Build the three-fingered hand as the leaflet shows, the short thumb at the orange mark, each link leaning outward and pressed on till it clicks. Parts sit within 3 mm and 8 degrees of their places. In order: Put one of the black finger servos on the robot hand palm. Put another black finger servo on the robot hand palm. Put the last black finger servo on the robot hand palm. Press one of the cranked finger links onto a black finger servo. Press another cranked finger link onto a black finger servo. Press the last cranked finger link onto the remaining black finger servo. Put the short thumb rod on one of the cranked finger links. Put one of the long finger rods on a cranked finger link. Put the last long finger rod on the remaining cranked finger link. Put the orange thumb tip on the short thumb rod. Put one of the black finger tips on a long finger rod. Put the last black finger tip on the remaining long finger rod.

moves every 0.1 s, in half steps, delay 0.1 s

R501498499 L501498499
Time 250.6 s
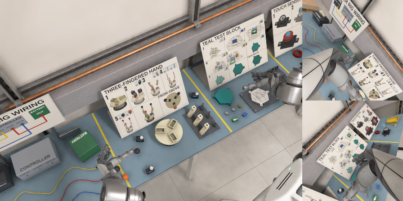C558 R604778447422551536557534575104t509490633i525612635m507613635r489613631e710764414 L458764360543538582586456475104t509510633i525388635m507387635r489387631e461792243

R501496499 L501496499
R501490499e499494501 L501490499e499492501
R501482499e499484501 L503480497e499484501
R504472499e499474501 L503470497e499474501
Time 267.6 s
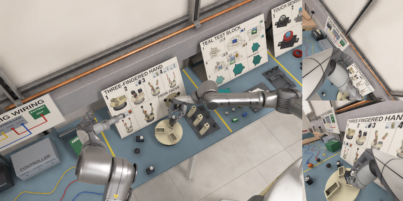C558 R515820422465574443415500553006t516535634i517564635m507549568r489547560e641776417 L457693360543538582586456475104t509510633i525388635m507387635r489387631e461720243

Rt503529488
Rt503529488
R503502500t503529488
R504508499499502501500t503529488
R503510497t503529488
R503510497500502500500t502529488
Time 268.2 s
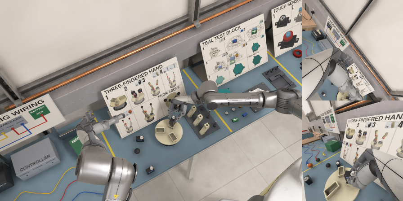C558 R515821422464574443415500553006t516535634i517564635m507549568r489547560e641777417 L457693360543538582586456475104t509510633i525388635m507387635r489387631e461720243

R503510497t502529488
R504510499t502529488
R504508499t502529488
R503508500t502529488
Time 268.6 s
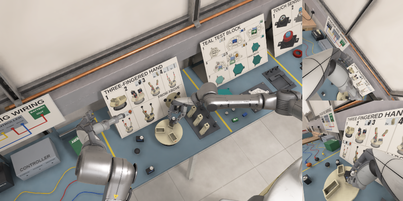C558 R515823422464574443416500554006t516535634i517564635m507549568r489547560e641778416 L457693360543538582586456475104t509510633i525388635m507387635r489387631e461720243

R503510500t502529488
R503510500t502529488
R503510497t502529488
R501508499t502529488
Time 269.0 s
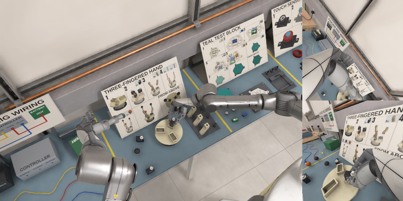C558 R515826422464574443416500554006t516535634i517564635m507549568r489547560e640779415 L457693360543538582586456475104t509510633i525388635m507387635r489387631e461720243

R503508500t502529488
R503508500t502529488
R504506499t502529488
Rt502529488
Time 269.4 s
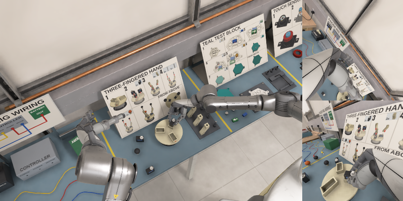C558 R515828422464574443416500554006t516535634i517564635m507549568r489547560e640779414 L457693360543538582586456475104t509510633i525388635m507387635r489387631e461720243

Rt502529488
Rt502529488
Rt502529488
Rt502529488 Li499500500m500507500r500502500
Rt502529488 Li496500500m499528494r499521500
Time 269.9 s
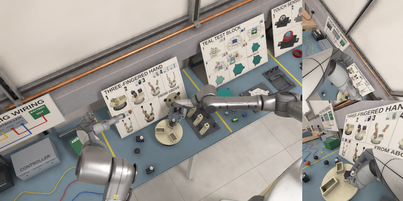C558 R515828422464574443416500554005t516535634i517564635m507549568r489547560e640779414 L457693360543538582586456475104t509510633i525387635m506389635r489387631e461720243

Rt502529488 Li493500500m499554474r499555485
Rt502529488 Li493500500m500555451r500563458
Rt502529488 Lm501534457r501545444
Rt502529488 Lm501511476r502516457
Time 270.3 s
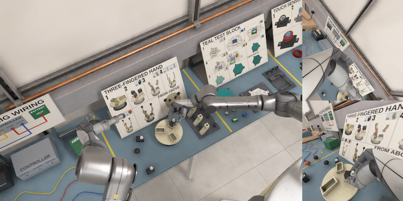C558 R515828422464574443416500554005t516535634i517564635m507549568r489547560e640779414 L457693360543538582586456475076t509510633i518388635m506448599r488450604e461720243

Rt502529488 Lm501503492
Rt502529488 Lm500501494r501500494
Rt502529488 Lr500500498
Rt501523491i504476490 Lt500497501i499506502
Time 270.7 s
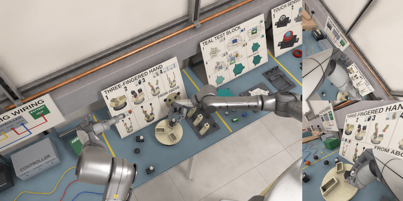C558 R515828422464574443416500554005t516535634i517564635m507549568r489547560e640779414 L457693360543538582586456475073t509510633i517388634m507453582r490457572e461720243

Rt500509497i501491497 Lt501493501i499510502
R501500499t500499500i499500500 Lt502490501i500512501
R501498499500500500500i496501500 Lt502489500i500511500
R503498500i499501500 L503500500t501491499i500508499
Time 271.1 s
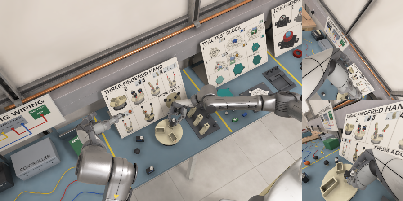C558 R515828422464574443416500554008t516533634i518565636m507549568r489547560e640779414 L457693360543538582586456475059t510501634i516400636m506453580r489457572e461720243

R506494503t500500499i499501500 L507514504500500503500t501491500i500509500
R510488510t500498499i499502499 L510532510497500506500t501491500i500510500
R517476522t499494500i499507499m500500502r500499503 L513554515494498509500t502490500i500510500
R526464531m500498507r500498506 L516570521494498511500t502490500i500504500
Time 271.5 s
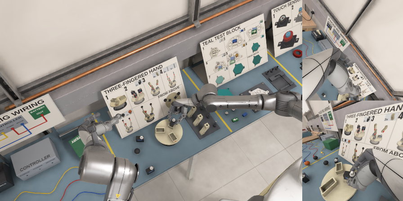C558 R516826423464574444416500554011t516531633i517568635m507549568r489547560e640779415 L458698361542540581587458475042t512490634i516411636m506453580r489457572e461722243

R543454536500506500500t499497501i499505500m500499505r500497507 L519586527493498513500t500497500i500503500
R561448537500514500500m500499507r500498507 L519596529495498514500t500498500
R582450527501518499500m500500506r500499505 L520602531493498516500t500499500i500502500
R596454513501520499500m500500506 L522604529492498514500
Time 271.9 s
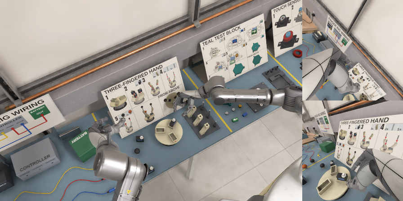C558 R527816432460575447421500561017t515527634i516574635m507547577r489543570e654775418 L461719368536548580592467479033t513484634i516416636m506453580r489457572e462732245

R602460502501522499500m500500502 L520602531492496514500t500499500i500504500r500500499
R605464496500522500500m500500502r500500501 L520604531490496516500t500493499i501509499m500500498r500500497
R602466493500522500500 L519604532490496516500t500499500i500499500m501500500r500500499
R599468493499520499500 L519604532490494516500i500497500m500500501r500500501
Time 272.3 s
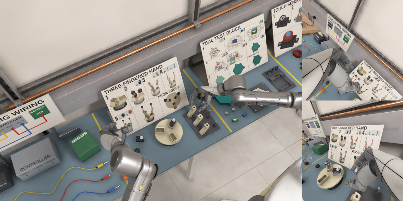C558 R545809432453576454430500572017t515527634i516574635m507547579r489543571e670777413 L464739373530556577595474482027t514480634i517421635m507453579r489457570e463742249

R588472493500518497500 L519604532492494514500m500500501
R576476496500514497500 L519604532490494513500r500500501
R561480498500512500500e554484482 L519604532489496514500e523562542
R548482497500510500500e542486485 L517604531489494514500e524558541
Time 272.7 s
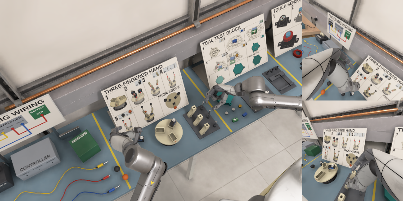C558 R562804432449577461440500580017t515527634i516574635m507547580r489543571e687777406 L467760380521564574598483487031t513482634i516417636m507453580r489457572e467756257

R528490497 L517602531489494514500e530560541
R511496497 L519604529490494513500e534560542
L519598529490494513500e533554541
L516592527490494513500e532548539
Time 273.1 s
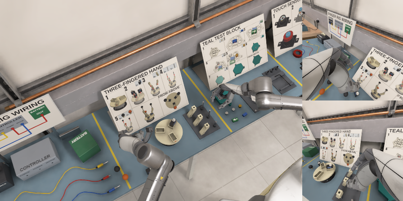C558 R567802432448577463443500582017t515527634i516574635m507547580r489543571e693775404 L470785387511572569599493492031t513482634i516417636m507453580r489457572e475771267

L513578524492494511500e527540535
L513566518494496509500
L511550514494496506500
L507538510496498504500
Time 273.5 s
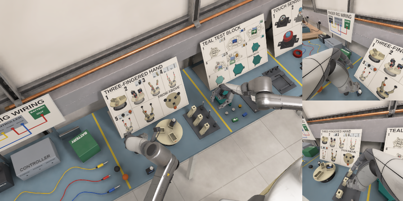C558 R567802432448577463442501582017t515527634i516574635m507547580r489543571e693775404 L472798391504576565600498495031t513482634i516417636m507453580r489457572e479776271

L503522506497498503500
hold
hold
hold
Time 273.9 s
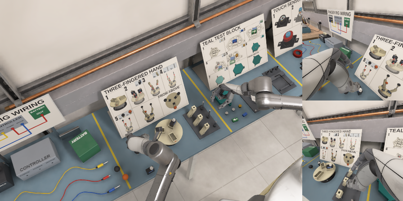C558 R567802432448577463442501582017t515527634i516574635m507547580r489543571e693775404 L473802393502577564600500496031t513482634i516417636m507453580r489457572e481779274

hold
hold
L501496496
R499498499
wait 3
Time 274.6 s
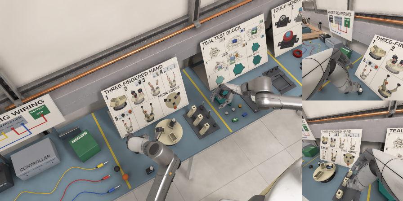C558 R566802432448577463442501582017t515527634i516574635m507547580r489543571e693775404 L473802392502577564600500496031t513482634i516417636m507453580r489457572e481779273

L500512497
L499528499e506506497
L496548496e510510493
L494562494e515514490
L493576493e521520490
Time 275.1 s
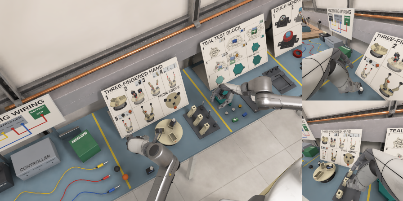C558 R566802432448577463442501582017t515527634i516574635m507547580r489543571e693775404 L472807392502577564600500496031t513482634i516417636m507453580r489457572e482780273

L493580496e523524494
L494576500e524524501
R501498499 L497566506e521520510
L499550513
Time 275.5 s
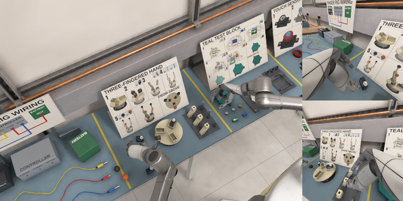C558 R566802432448577463442501582017t515527634i516574635m507547580r489543571e693775404 L471824392502577564600500496031t513482634i516417636m507453580r489457572e487785271

L500538517
L500524517
L500516514
L501506507
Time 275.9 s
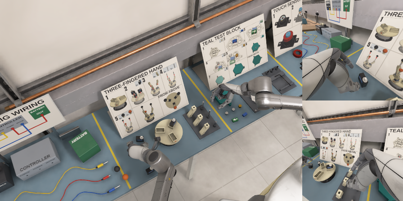C558 R566802432448577463442501582017t515527634i516574635m507547580r489543571e693775404 L470833395503577564600500496031t513482634i516417636m507453580r489457572e490788274

hold
hold
hold
L501506507
